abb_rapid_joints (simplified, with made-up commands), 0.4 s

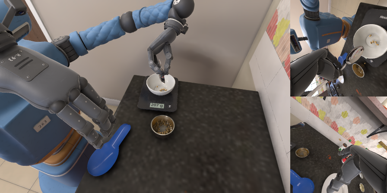R joints 152 30 -87 94 98 -97 65, 540 -113 327, 0 0 -100, 100 0 0, 96, tips 17 -13 122, 29 106 124, 6 107 125, -18 107 121. L joints 119 45 -78 72 140 -98 -144, 610 206 196, 39 -67 -63, 92 29 26, 0, tips 17 -40 123, 24 -53 124, 6 -53 124, -13 -53 120. Torso joints 148. Camera 720 -222 549, -28 62 -74, 94 34 -6
T_ROB_R: MoveAbsJ [152.4,29.6,-86.7,93.6,97.9,-97.0,64.6], v10, fine, tool0;
T_ROB_R: g_MoveTo 96.0;
T_ROB_R: Set_thumb [16.8,-12.7,121.9];
T_ROB_R: Set_index [29.1,105.9,123.5];
T_ROB_R: Set_middle [5.6,107.0,124.6];
T_ROB_R: Set_ring [-18.0,106.8,121.1];
T_ROB_L: MoveAbsJ [119.2,44.8,-78.0,71.7,140.5,-98.0,-143.7], v10, fine, tool0;
T_ROB_L: g_MoveTo 0.0;
T_ROB_L: Set_thumb [16.9,-40.1,123.1];
T_ROB_L: Set_index [24.0,-52.9,124.5];
T_ROB_L: Set_middle [5.6,-52.9,123.8];
T_ROB_L: Set_ring [-13.1,-52.6,119.9];
Set_torso [147.9];

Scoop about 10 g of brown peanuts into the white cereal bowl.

T_ROB_R: MoveAbsJ [152.5,29.6,-86.6,93.4,97.9,-97.1,64.5], v10, fine, tool0;
T_ROB_L: MoveAbsJ [106.6,50.4,-64.5,91.3,136.6,-77.3,-153.9], v200, fine, tool0;
T_ROB_L: g_MoveTo 0.4;
T_ROB_L: Set_thumb [21.4,-68.2,110.0];
T_ROB_L: Set_index [22.1,-32.9,114.4];
T_ROB_L: Set_middle [5.6,-46.2,120.5];
T_ROB_L: Set_ring [-13.2,-49.6,118.9];
Set_torso [146.9];
